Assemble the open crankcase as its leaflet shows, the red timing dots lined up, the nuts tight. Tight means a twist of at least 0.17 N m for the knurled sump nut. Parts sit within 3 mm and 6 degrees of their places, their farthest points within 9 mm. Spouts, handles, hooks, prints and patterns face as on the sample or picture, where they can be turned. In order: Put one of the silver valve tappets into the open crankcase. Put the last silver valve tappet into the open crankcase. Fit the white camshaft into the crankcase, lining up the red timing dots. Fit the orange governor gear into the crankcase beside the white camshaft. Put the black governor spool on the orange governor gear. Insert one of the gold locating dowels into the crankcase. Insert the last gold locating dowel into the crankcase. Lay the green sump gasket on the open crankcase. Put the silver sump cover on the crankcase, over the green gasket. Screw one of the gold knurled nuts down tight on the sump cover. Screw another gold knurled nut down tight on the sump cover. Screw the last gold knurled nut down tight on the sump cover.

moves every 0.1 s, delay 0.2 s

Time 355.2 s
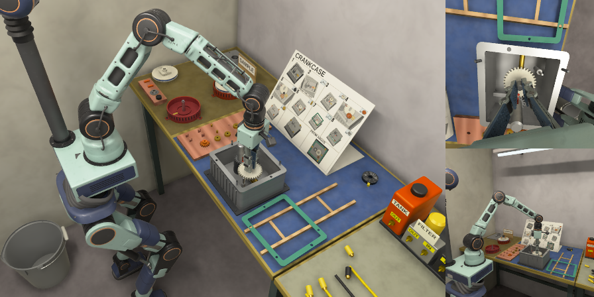C544 R523739480498600501439499421012e451627505

R500500501500500501510
R500500501500500501509
hold
hold
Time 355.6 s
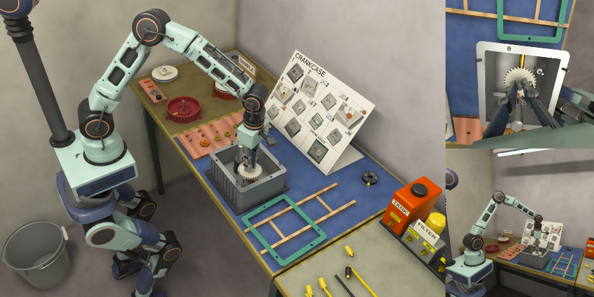C544 R523739480498600500439499421019e451627506

hold
hold
hold
hold
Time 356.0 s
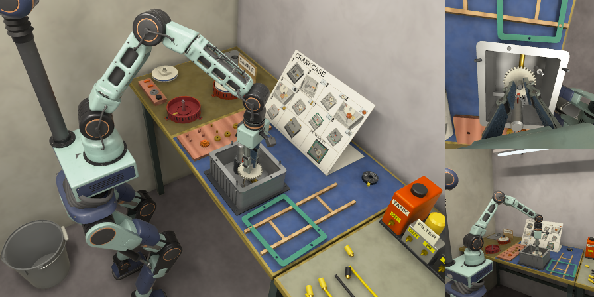C544 R523739480498600501439499421022e451627505

hold
hold
hold
hold
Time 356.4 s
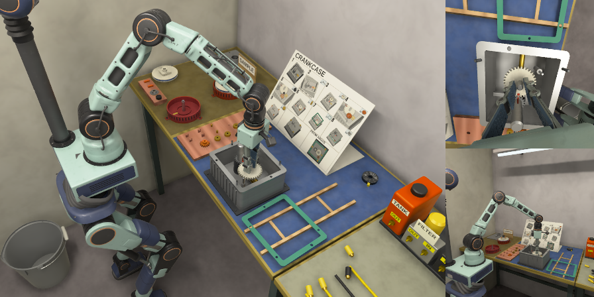C544 R523739480498600501439499421022e451627505

R500496500
R500491500
R500482500500497500500
R499475500500493500500
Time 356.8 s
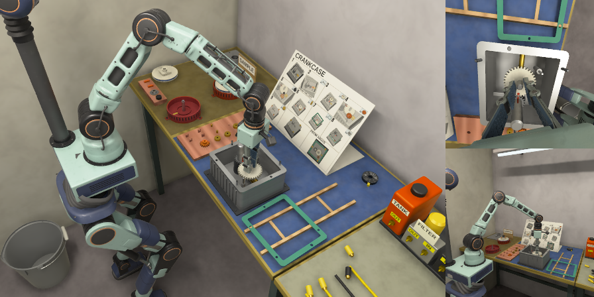C544 R523737480498600501439499421022e451627505

R498469502501488500500
R497466505501484500506
R493471509500482500500
R487479515500482500500
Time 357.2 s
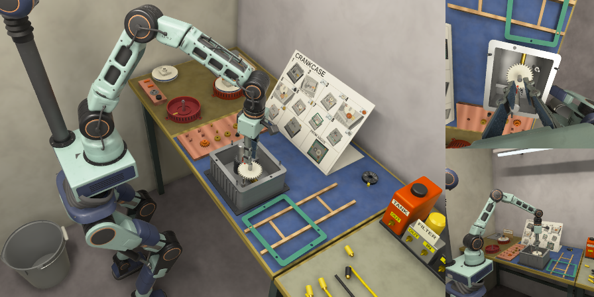C544 R522726481498600501450500414022e447624504

R481488522500482500500
R478495526500482500500
R476499529500481500500
R477500529500482500500
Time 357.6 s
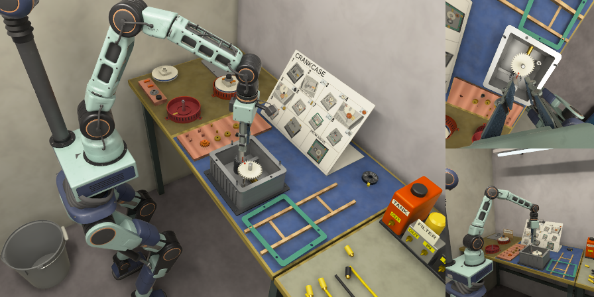C544 R516718488499600501475500403028e437618503

R476503528500482500500
R476506528500482500500
R477511527501482501500
R479515526501482501500
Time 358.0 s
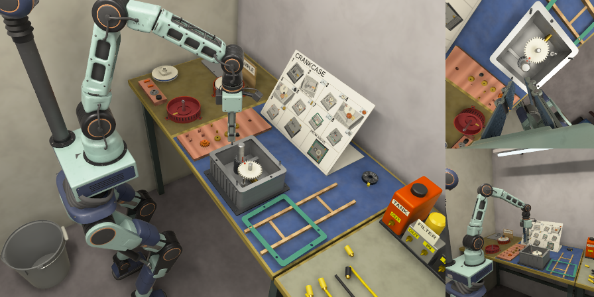C544 R505719500500600500502500400028e426614503

R479518526500481500500
R479520525500481500500
R480522523500482500500
R482524522500482500500
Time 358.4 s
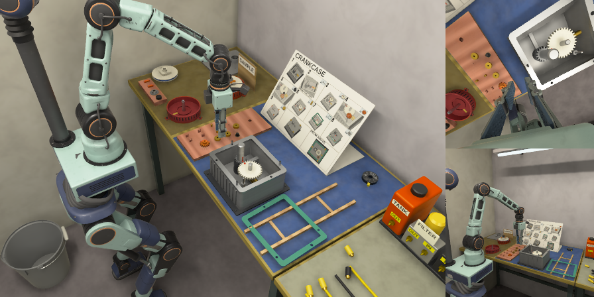C544 R496725512500600500530500405028e421612502

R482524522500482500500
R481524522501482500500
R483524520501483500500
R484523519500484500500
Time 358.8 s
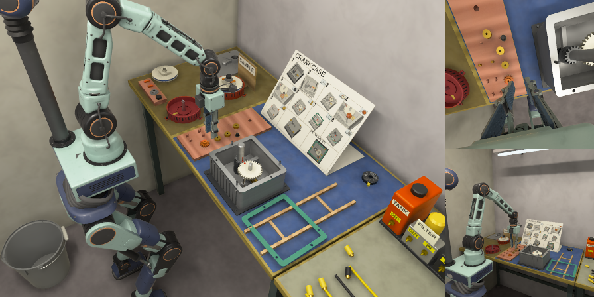C544 R488736521500600500555500416028e420612504

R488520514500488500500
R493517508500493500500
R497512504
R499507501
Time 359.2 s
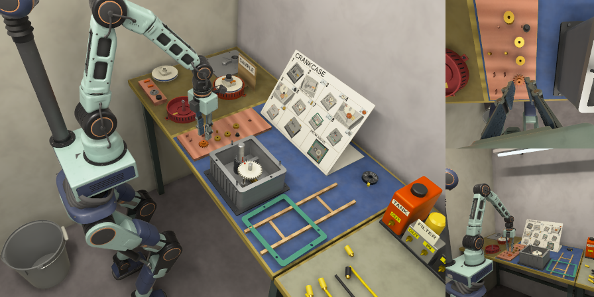C544 R482745528500600500571500429028e422613507

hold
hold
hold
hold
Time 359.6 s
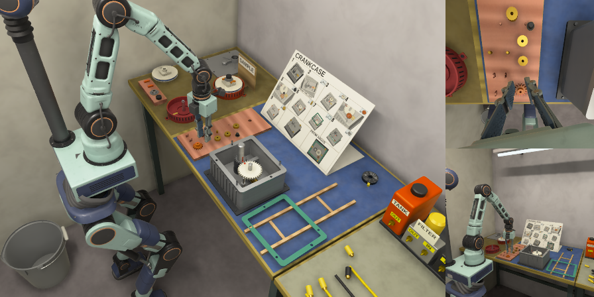C544 R481748528500600500572500430028e424614509

hold
R498500498500497500500
R494500496500494500500
R490500493500490500500
R488500492500487500500
R489500493500489500500
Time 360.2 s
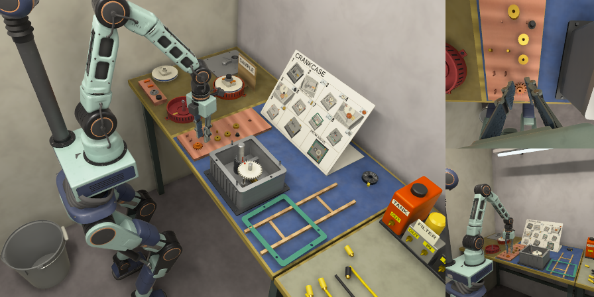C544 R480748528500600500575500433028e424614508

R492499495500492500500
R496500497
hold
hold
